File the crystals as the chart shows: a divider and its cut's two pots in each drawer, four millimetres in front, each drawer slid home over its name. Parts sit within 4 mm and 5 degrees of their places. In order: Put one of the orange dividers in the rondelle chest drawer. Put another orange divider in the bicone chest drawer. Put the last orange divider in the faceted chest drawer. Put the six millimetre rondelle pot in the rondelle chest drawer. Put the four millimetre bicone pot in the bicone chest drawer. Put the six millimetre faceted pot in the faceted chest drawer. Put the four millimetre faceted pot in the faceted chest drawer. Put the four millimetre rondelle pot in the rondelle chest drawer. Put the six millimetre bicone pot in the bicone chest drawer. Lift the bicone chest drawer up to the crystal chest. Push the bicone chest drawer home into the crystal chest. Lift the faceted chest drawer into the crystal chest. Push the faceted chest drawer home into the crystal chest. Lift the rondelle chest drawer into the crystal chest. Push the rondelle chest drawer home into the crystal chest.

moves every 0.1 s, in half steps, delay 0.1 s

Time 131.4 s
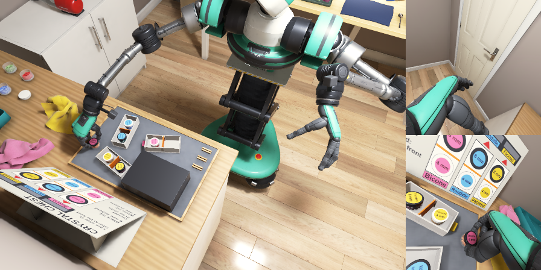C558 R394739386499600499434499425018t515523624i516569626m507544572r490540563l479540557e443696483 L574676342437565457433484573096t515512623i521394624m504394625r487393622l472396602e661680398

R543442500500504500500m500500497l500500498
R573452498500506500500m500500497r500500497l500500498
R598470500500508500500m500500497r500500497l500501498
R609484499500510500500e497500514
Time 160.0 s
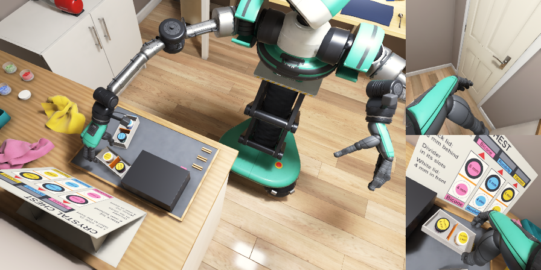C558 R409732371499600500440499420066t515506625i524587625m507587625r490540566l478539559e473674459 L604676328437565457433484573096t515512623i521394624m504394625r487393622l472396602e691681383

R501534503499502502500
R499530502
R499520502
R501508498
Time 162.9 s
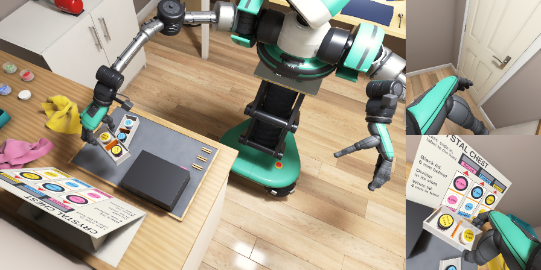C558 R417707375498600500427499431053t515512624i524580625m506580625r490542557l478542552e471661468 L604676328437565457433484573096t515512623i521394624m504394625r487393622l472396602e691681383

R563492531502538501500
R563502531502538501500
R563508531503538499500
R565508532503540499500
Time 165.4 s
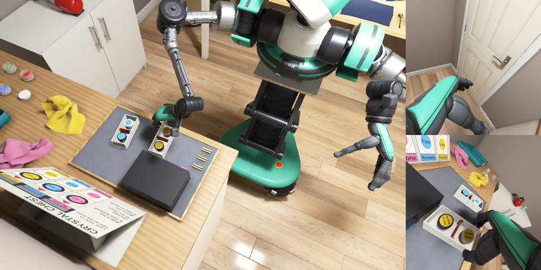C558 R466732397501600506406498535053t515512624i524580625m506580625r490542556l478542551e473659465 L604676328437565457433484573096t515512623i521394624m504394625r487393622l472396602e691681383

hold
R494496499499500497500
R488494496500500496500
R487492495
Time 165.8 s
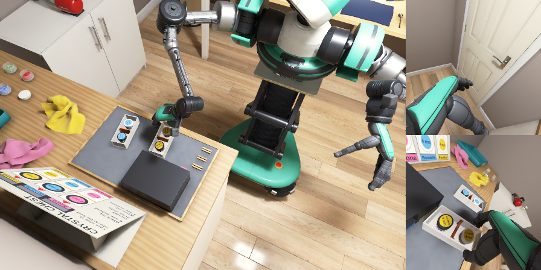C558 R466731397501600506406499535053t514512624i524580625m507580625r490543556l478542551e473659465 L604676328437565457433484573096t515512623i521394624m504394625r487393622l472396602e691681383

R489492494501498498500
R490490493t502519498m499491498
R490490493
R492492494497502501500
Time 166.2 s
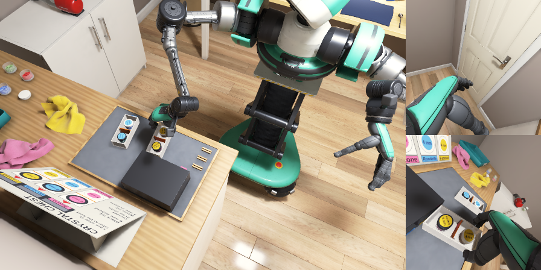C558 R464730395503600507406501534053t514512624i524580625m507580625r490543556l478542551e473659465 L604676328437565457433484573096t515512623i521394624m504394625r487393622l472396602e691681383

R493496492
R498502492494504503500
R504510493489506503500
R506514492486508504500
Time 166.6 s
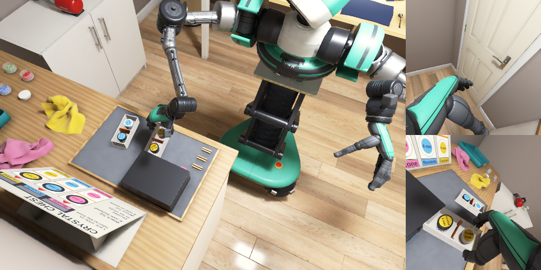C558 R462729393502600504407501536053t514512624i524580625m506580625r490543556l478542551e473659464 L604676328437565457433484573096t515512623i521394624m504394625r487393622l472396602e691681383

R506514492488508505500
R505512491490508506500
R504508493491506504500
R502504496
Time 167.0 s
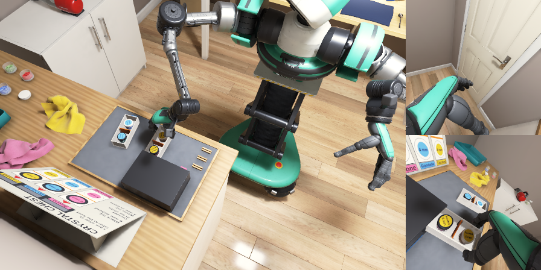C558 R463732391499600496409501541053t514512624i524580625m506580625r490543556l478542551e473660463 L604676328437565457433484573096t515512623i521394624m504394625r487393622l472396602e691681383

Rt503519497
R502500501
hold
hold
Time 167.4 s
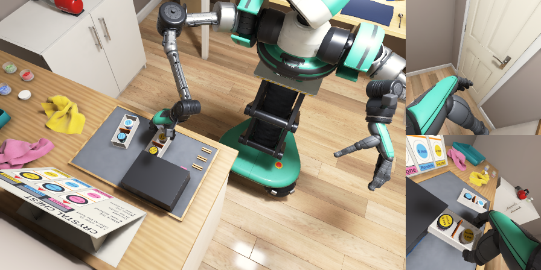C558 R463733391498600494409501542053t516512624i524580625m506580625r490543556l478542551e473661463 L604676328437565457433484573096t515512623i521394624m504394625r487393622l472396602e691681383

R500500500
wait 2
R499498497499500502500
R498498492500498504500
R494500486502496508500t500519498i499490499
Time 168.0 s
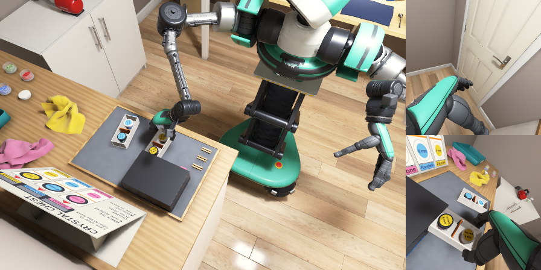C558 R463733391498600494409501542053t516512624i524580625m506580625r490543556l478542551e473661463 L604676328437565457433484573096t515512623i521394624m504394625r487393622l472396602e691681383

R492500480502496510500
R488500471501498507500e512498468
R483500464e514500465
R481500458e515500467
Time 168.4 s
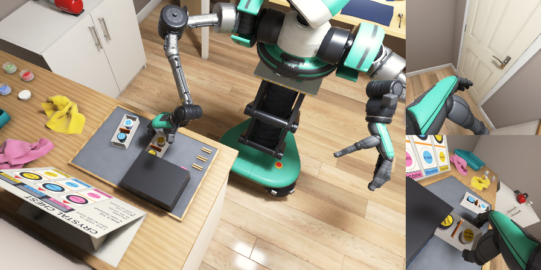C558 R461734386493600495409495540053t516512624i523580625m506580625r490543556l478542551e475661458 L604676328437565457433484573096t515512623i521394624m504394625r487393622l472396602e691681383

R480500457
R479500459
R481500463
R487500473
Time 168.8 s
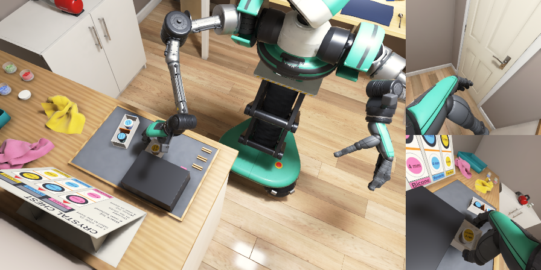C558 R457734377493600495409495540053t515512624i523580625m506580625r490543556l478542551e478662451 L604676328437565457433484573096t515512623i521394624m504394625r487393622l472396602e691680383

R491500482t500514498i500493499m500493499
Rt500505500i500498500m500498500
Rt500499500i500501500m500501500
R500500500t500499500i500501500m500501500
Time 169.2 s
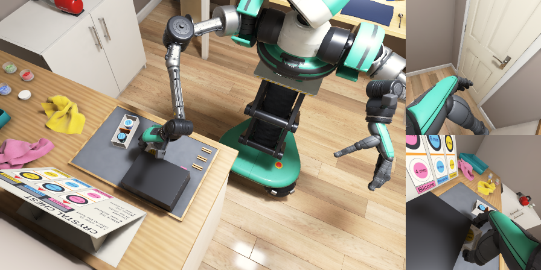C558 R455734373493600495409496540054t515512624i523581625m506580625r490543556l478542551e480663448 L604676328437565457433484573096t515512623i521394624m504394625r487393622l472396602e691680383

Rt500498500i500502500m500502500
Rt500498500i500502500m500502500
Rt500495500i500505500m500505500r500499501l500499501
Rt500497500i500504500r500500503
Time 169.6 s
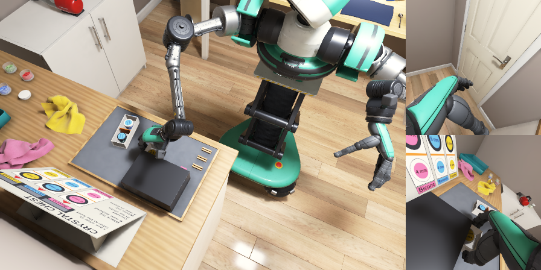C558 R455734373493600495409495540058t515509624i523583625m506583625r490543556l478542551e480663448 L604676328437565457433484573096t515512623i521394624m504394625r487393622l472396602e691680383

Rr500498506l501498505
Rr500499503l501499504
Rr500497504
R502500505497498501500r500498504l501499503
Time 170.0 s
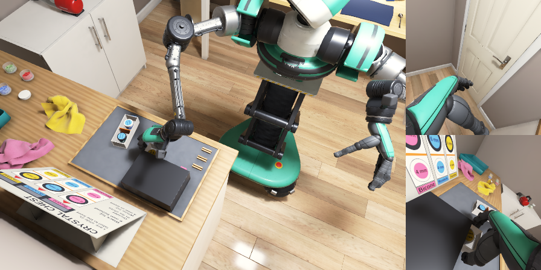C558 R455734373492600495409495540065t515506624i523587625m506587625r490541561l478540555e480663448 L604676328437565457433484573096t515512623i521394624m504394625r487393622l472396602e691680383

R504500509496498500500
R508498520489498499500l500499503
R511498526482496500500r500501501
R514498537478494499500r500501501
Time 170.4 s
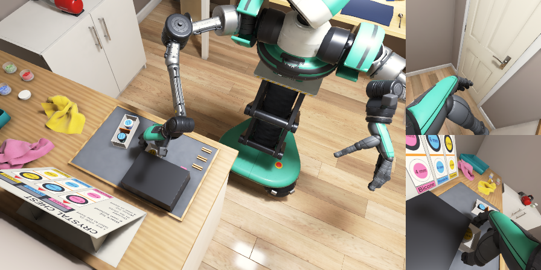C558 R456734375492599491408497539065t515506624i523587625m506587625r490539565l479538558e477662451 L604676328437565457433484573096t515512623i521394624m504394625r487393622l472396602e691680383

R520498543474492498500l500501501e470496577
R529498536474492498500e478496567
R533498522480494499500e484510551
R530500503489498499500e492516519
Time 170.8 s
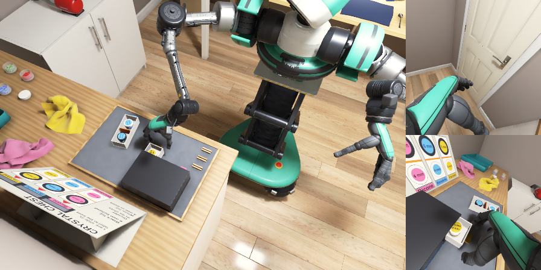C558 R460733382494596472406504534065t515506624i523587625m506587625r490540566l478539559e472661466 L604676328437565457433484573096t515512623i521394624m504394625r487393622l472396602e691680383

R522500489e500512491
R511500483
R499500486
R492498485
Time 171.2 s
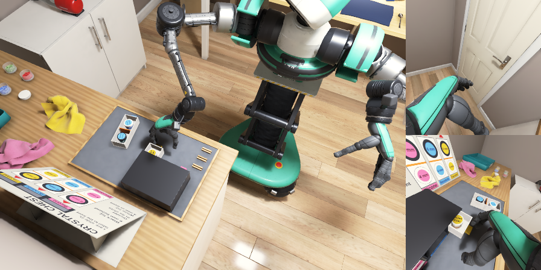C558 R465733381495595468406506533065t515506624i523587625m506587625r490540566l478539559e471664467 L604676328437565457433484573096t515512623i521394624m504394625r487393622l472396602e691681383

R490500481
R485500472
R484500466
R485498469
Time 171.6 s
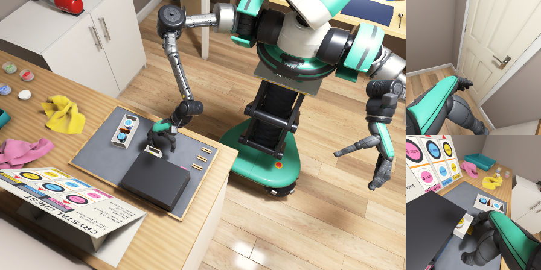C558 R463733377495595468406506533065t515506624i523587625m506587625r490540566l478539559e472664464 L604676328437565457433484573096t515512623i521394624m504394625r487393622l472396602e691681383

R487498477
R491498486
R497500494
R499500497
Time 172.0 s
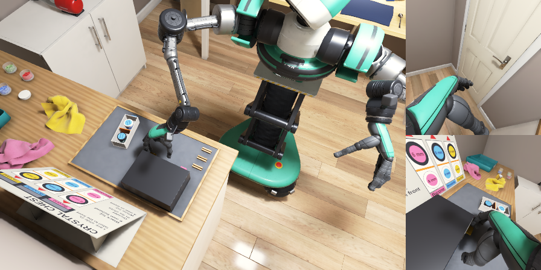C558 R460733371495595468406506533065t515506624i523587625m506587625r490540566l478539559e473665460 L604676328437565457433484573096t515512623i521394624m504394625r487393622l472396602e691681383

R499500497i501500500
hold
hold
R504498509i502501500
R507494522500498500500
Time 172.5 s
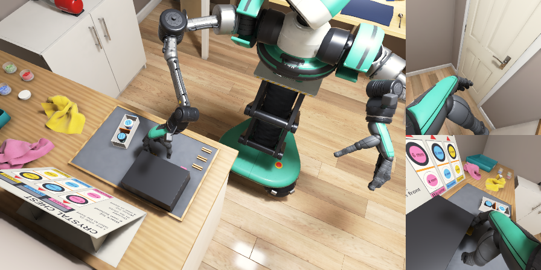C558 R460733371495595468406506534065t515506624i523586625m506587625r490540566l478539559e473665459 L604676328437565457433484573096t515512623i521394624m504394625r487393622l472396602e691681383

R501478532503498499500e492484532
R486462540505498498500
R461466552513496498500i499500500
R438486565517496498500
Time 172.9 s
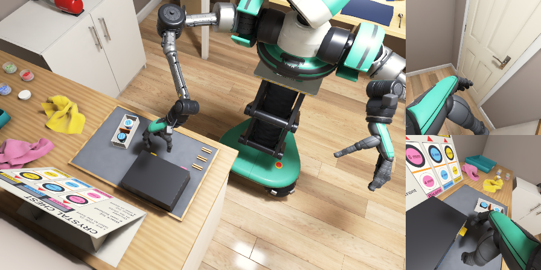C558 R459729377495595469406506532065t515506624i525587625m506587625r490540566l478539559e472662465 L604676328437564457433484573096t515512623i521394624m504394625r487393622l472396602e691680384

R424498571520496497500
R421500571522494498500e490504553
R423500572522494498500e493502548
R426500572521494500500e496506546
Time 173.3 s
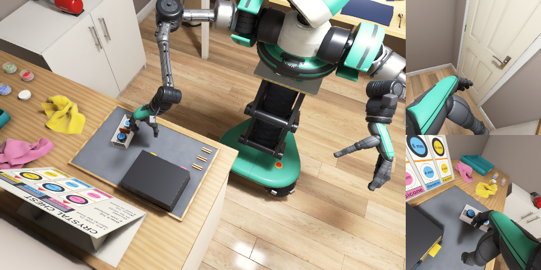C558 R445727392498599483404503529066t515506624i524587625m506587625r490540566l478539559e469663477 L604676328437565457433484573096t515512623i521394624m504394625r487393622l472396602e691680384

R428502568519494499500e496510541
R436504561516496500500e497508530
R454512544513498500500
R473516526
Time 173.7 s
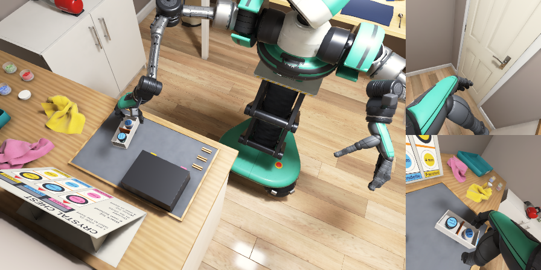C558 R430728407500600496403501526066t515506624i524587625m506587625r490540566l478539559e469665486 L604676328437565457433484573096t515512623i521394624m504394625r487393622l472396602e691680383

R487516511504500500500
R496508503e500512500
R501504498
hold
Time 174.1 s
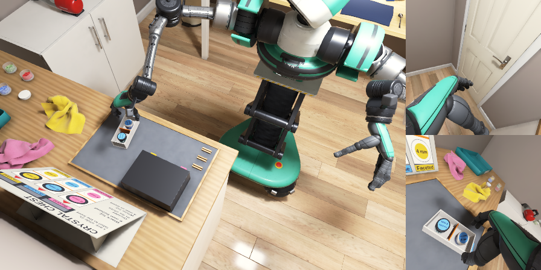C558 R426731410500600500403500525066t515506624i524587625m506587625r490540566l478539559e468666487 L604676328437565457433484573096t515512623i521394624m504394625r487393622l472396602e691680383

hold
hold
R501506503499500502500
R502516505
R502528505
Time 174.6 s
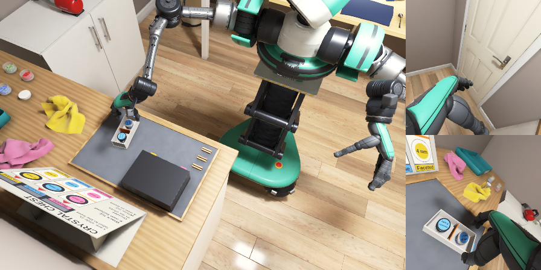C558 R426731410499600500403499525066t515506624i524587625m506587625r490540566l478539559e468667487 L604676328437565457433484573096t515512623i521394624m504394625r487393622l472396602e691680383

R501534503
R500530500
R500520500499500502500
R500510500
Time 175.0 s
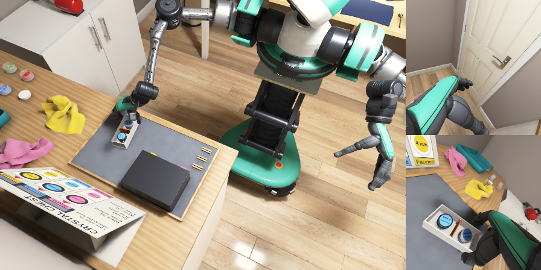C558 R426738411499600500403499525066t515506624i524587625m506587625r490540566l478539559e468669486 L604676328437565457433484573096t515512623i521394624m504394625r487393622l472396602e691680383

hold
hold
Rt500503500i500497500m500497500
Rt500505500i500495500m500495500
Ri500495500m500495500
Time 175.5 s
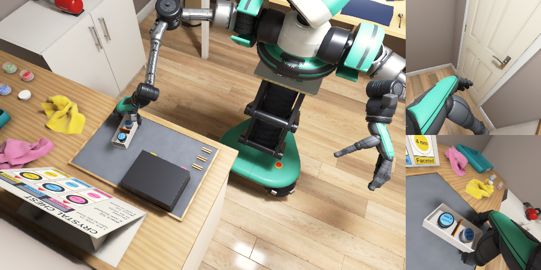C558 R426739411498600500403498525065t515507624i524586625m506586625r490540566l478539559e468669486 L604676328437565457433484573096t515512623i521394624m504394625r487393622l472396602e691680383

Rt500505500i500495500m500495500
Rt500504500i500495500m500495500
Rt499500500i500499500m500499500
Rt500507500i500498500m500498500r500500499l501500499
Rt501514499i500495500m500495499r500500497l501500497
R502498501t501519498i499492499m500493498
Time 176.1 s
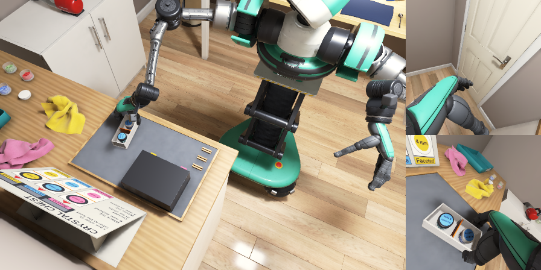C558 R426739411498600500403498525056t515510625i524581625m506581625r490540566l479539559e468669486 L604676328437565457433484573096t515512623i521394624m504394625r487393622l472396602e691680383

R500490500t501517498m500492498r500500497l501500497
R500480500t501518498i499490499m500490498r500500497l501500498
R500462500l500500498
R500446500r500500497l500500498
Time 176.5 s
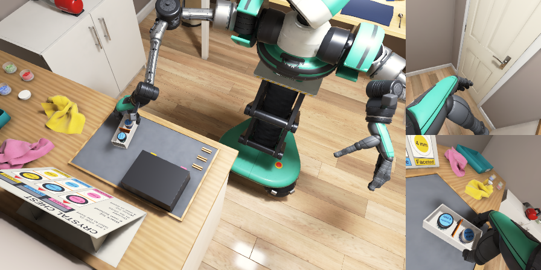C558 R426737411498600500403498525053t515512625i523581625m506580625r490540562l479539556e468669487 L604676328437565457433484573096t515512623i521394624m504394625r487393622l472396602e691680383

R500428500l500500498
R502420501t501519497r500501497l500501498
R508416498e503476504 Le498500499
R522422493501502498500
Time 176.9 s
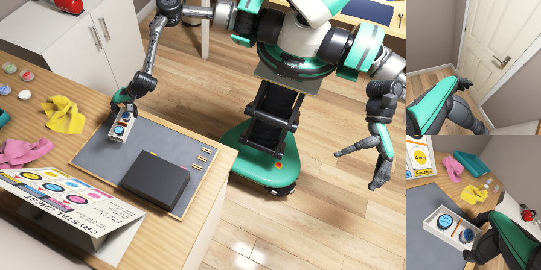C558 R426724411498600500403498525053t515512625i523580625m506580625r491540559l479540553e468667489 L604676328437565457433484573096t515512623i521394624m504394625r487393622l472396602e691680383

R546436486501506498500r499501498l500501499
R569456478503510499500
R585482473503512499500
R595506471503514499500
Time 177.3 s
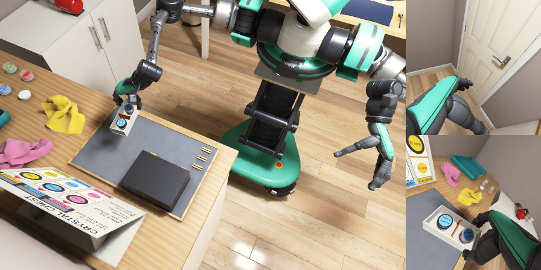C558 R435710409499600500404499529053t515512624i524580625m506580625r490542557l478541552e469662487 L604676328437565457433484573096t515512623i521394624m504394625r487393622l472396602e691681383

R599522471503514499500r500502499l500501499e506486451
R600530469503514499500e509484441
R598534468504514497500
R600536469504514497500
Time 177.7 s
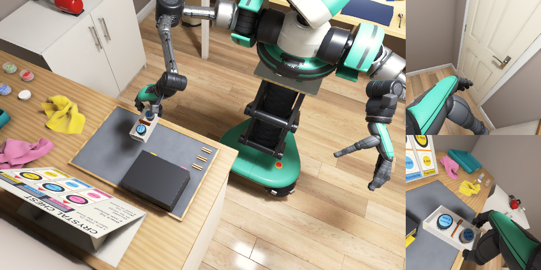C558 R455714402499600502408498539053t515512624i524580625m506580625r490543556l478542551e470659476 L604676328437565457433484573096t515512623i521394624m504394625r487393622l472396602e691681383

R597538470504514497500e520488429 Le498500499
R591538469504512497500e523488431
R571540468501510498500e524502433
R548546469501508498500e521512443
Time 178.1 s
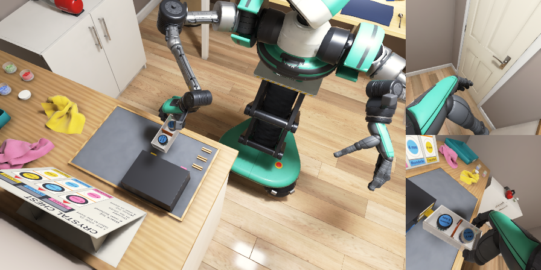C558 R476722396501600505412498547053t515512624i524580625m506580625r490543556l478542551e474658461 L604676328437565457433484573096t515512623i521394624m504394625r487393622l472396602e691680383

R520540475
R504530480
R499520488
R498510495
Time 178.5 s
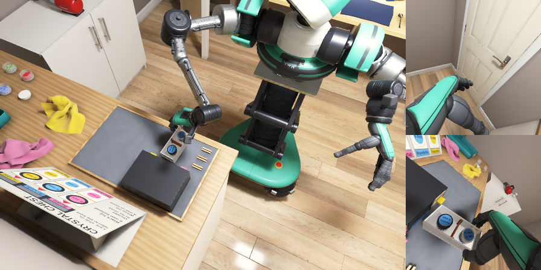C558 R482730390502600505414499551053t515512624i524580625m506580625r490543556l478542551e477661452 L604676328437565457433484573096t515512623i521394624m504394625r487393622l472396602e691681383

hold
R498500499
hold
hold
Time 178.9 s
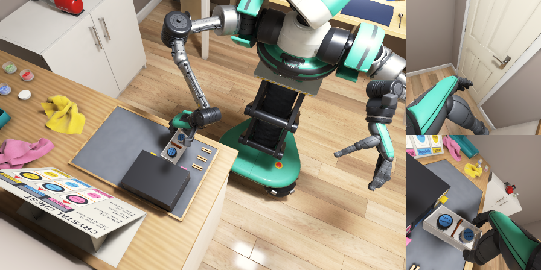C558 R482732389502600505414499550053t515512624i524580625m506580625r490543556l478542551e478661451 L604676328437565457433484573096t515512623i521394624m504394625r487393622l472396602e691681383

hold
R500496496497500501500
R499494493496500500500
R498492490
R499492488
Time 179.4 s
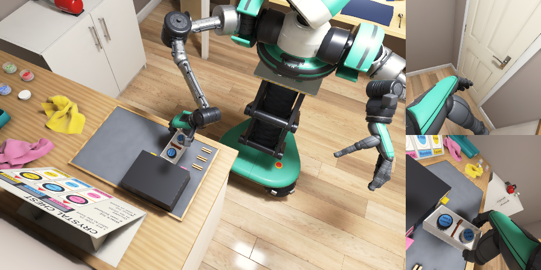C558 R482731388502600503414500550053t515512624i524580625m506580625r490543556l478542551e478661451 L604676328437565457433484573096t515512623i521394624m504394625r487393622l472396602e691681383

R502492488
R501492489
R498494490497500501500
R498496492495498502500
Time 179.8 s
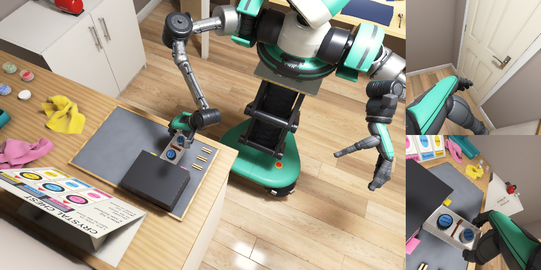C558 R482730385502600503414500551053t515512624i524580625m506580625r490543556l478542551e479661450 L604676328437565457433484573096t515512623i521394624m504394625r487393622l472396602e691681383

R494504494493494505500
R489510499490492506500
R488514501488492505500
R489514499488492505500
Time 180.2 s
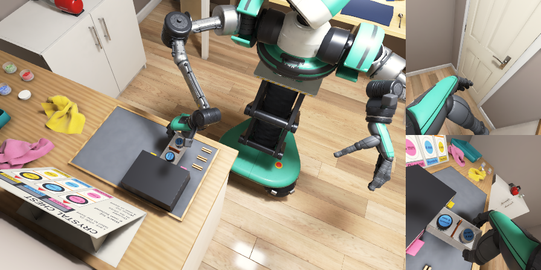C558 R480731384499600497412500547053t515512624i523580625m506580625r490543556l478542551e478661451 L604676328437565457433484573096t515512623i521394624m504394625r487393622l472396602e691681383

R491512500490494506500
R496508500494496503500
R497502501496498503500
R497500501497498501500
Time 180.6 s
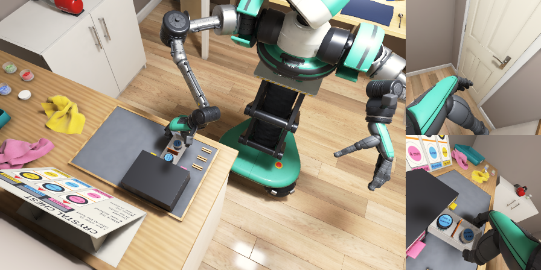C558 R478734384496600491410500543053t515512624i523580625m506580625r490543556l478542551e476662453 L604676328437565457433484573096t515512623i521394624m504394625r487393622l472396602e691681383

hold
R500500500
hold
hold
hold
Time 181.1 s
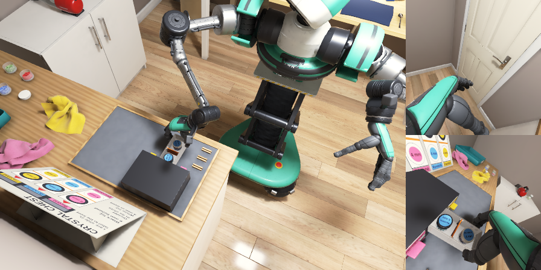C558 R478734384496599491410500543053t515512624i523580625m506580625r490543556l478542551e476662454 L604676328437565457433484573096t515512623i521394624m504394625r487393622l472396602e691681383

R497498494499500502500
R494498486
R491498475501500503500
R487498466e516498470
R481500458e518496471
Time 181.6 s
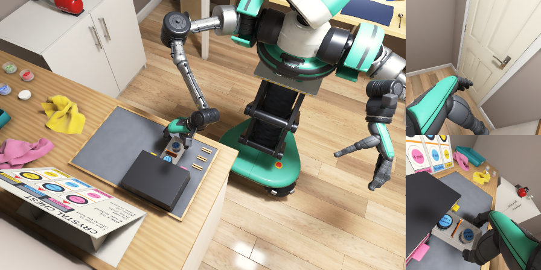C558 R477734381495599491410499543053t515512624i523580625m506580625r490543556l478542551e477663452 L604676328437565457433484573096t515512623i521394624m504394625r487393622l472396602e691681383

R476500456
R477498454
R479500459
R483498468
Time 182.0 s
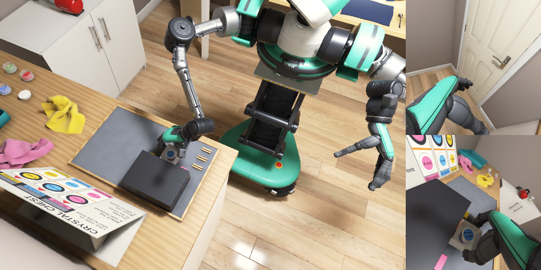C558 R472734371495599491410499543053t515512624i523580625m506580625r490543556l478542551e481663445 L604676328437565457433484573096t515512623i521394624m504394625r487393622l472396602e691680383

R491500479t501514498i500493499m499494499
R497500489t500505500i500498500m500498500
Rt500499500i500501500m500501500
Rt500499500i500502500
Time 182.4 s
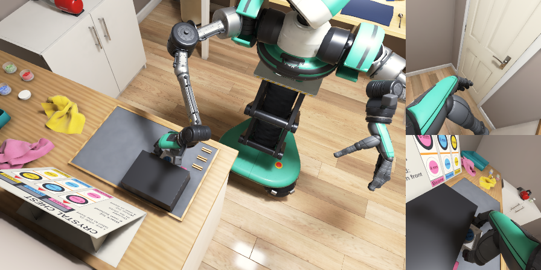C558 R470734366494599491410499543054t515512624i524580625m506580625r490543556l478542551e484665441 L604676328437565457433484573096t515512623i521394624m504394625r487393622l472396602e691680383

Rt500499500i500502500m500502500
Rt500498500i500502500m500502500
Rt500495500i500504500m500505500r500499501l500499501
Rt500496500i500504500r500499502l501497503
